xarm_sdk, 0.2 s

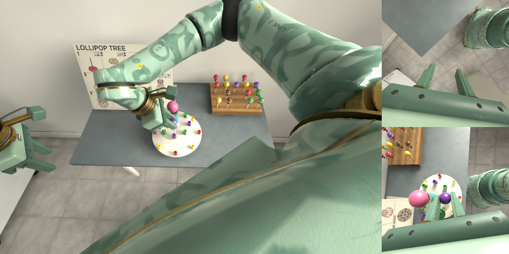R 353 -129 227, -12 -45 -89, -95 32 -3, 24. L 432 220 233, 0 0 -100, -100 -2 0, 48. Base. Head -33 60. Camera 103 -36 638, 42 -28 -86, -55 -83 0
right.set_servo_cartesian([353.2, -129.2, 226.7, -178.0, -27.5, -109.7])
right.set_gripper_position(187)
left.set_servo_cartesian([432.5, 220.0, 233.1, 179.9, -0.2, -88.8])
left.set_gripper_position(371)
base.move(0.0, 0.0, 0.0)
head.move(-33.4, 59.6)

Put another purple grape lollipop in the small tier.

right.set_servo_cartesian([355.2, -123.6, 224.8, -177.7, -27.2, -110.0])
right.set_gripper_position(0)
left.set_servo_cartesian([432.3, 219.4, 233.3, 179.9, -0.2, -88.8])
base.move(0.0, -0.1, 0.0)
head.move(-33.2, 59.7)
